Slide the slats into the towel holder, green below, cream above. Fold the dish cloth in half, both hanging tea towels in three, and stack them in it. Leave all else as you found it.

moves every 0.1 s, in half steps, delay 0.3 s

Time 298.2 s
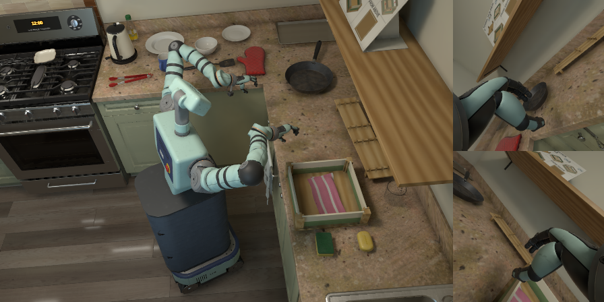C549 R547824549539590520580457540045t513511605i518568605m503568606e501773457 L505824634539590519419543460045t513489604i518432605m504432605e415781664

B503507572
B503507574
B503508576
B503508578
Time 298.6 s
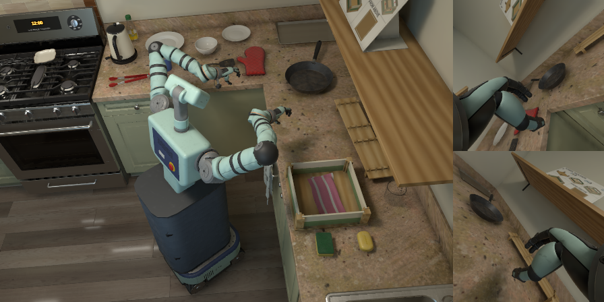C549 R542824579534590527570457556045t513511605i518568605m503568606e516773479 L482824653534590527429543444045t513489604i518432605m504432605e389781664

B504508580
B504508581
B503509582
B503509583
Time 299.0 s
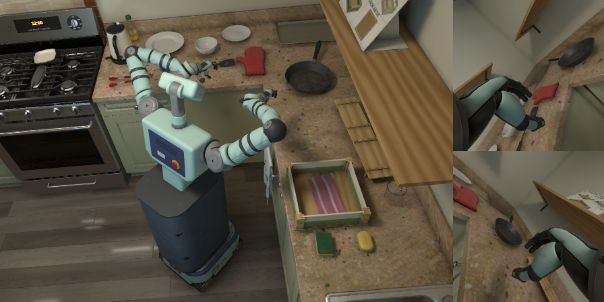C549 R528824611526590535555457571045t513511605i518568605m503568606e526773507 L452824669526590534445543429045t513489604i518432605m504432605e359781657

B504508584
B504508585
B503509585
B503509585
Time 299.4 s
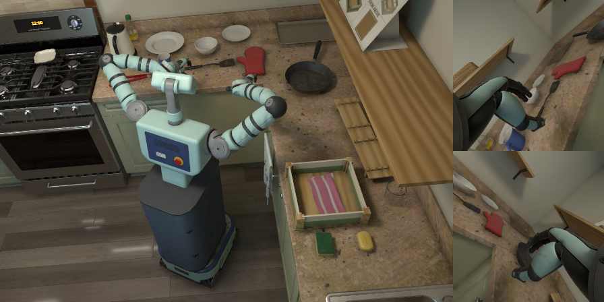C549 R504824641516590540535457583045t513511605i518568605m503568606e529773540 L417824678517590540465543417045t513489604i518432605m504432605e330781643

B504508584
B504508584
B504509584
B503509582
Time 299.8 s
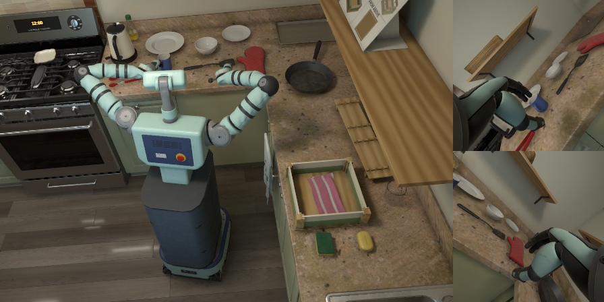C549 R474824664505590543512457589045t513511605i518568605m503568606e524773573 L379824677506590543488543411045t513489604i518432605m504432605e305781620

B503508581
B504508580
B504508578
B503508576
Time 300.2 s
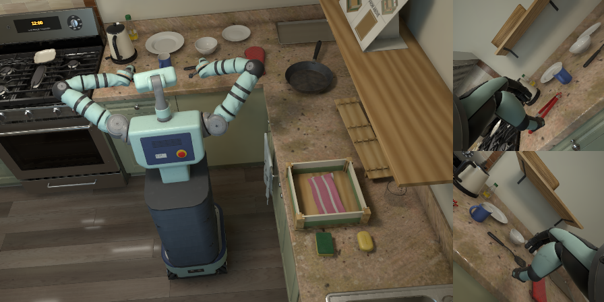C549 R439824679494590543489457589045t513511605i518568605m503568606e511773604 L344824667495590543511543410045t513489604i518432605m504432605e287781593

B503507574
B503507572
B503507569
B503507566
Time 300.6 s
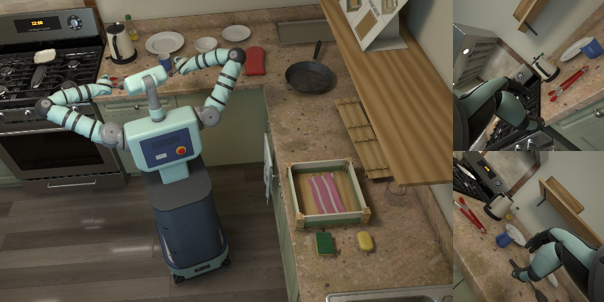C549 R403824684484590540468457584045t513511605i518568605m503568606e491773628 L315824649485590540532543416045t513489604i518432605m504432605e277781564

B503506564
B502506560
B502506557
B503505554
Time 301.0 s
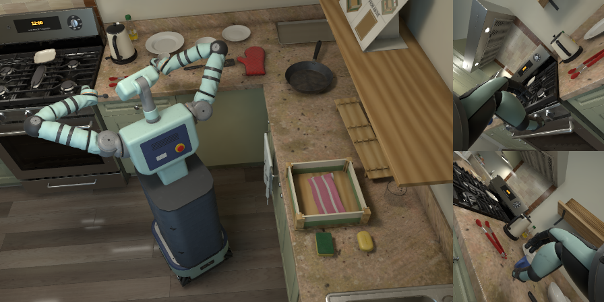C549 R373824681476590536451457575045t513511605i518568605m503568606e470773646 L293824629476590536549543425045t513489604i518432605m504432605e274781536

B502505550
B502505546
B502504542
B502504538
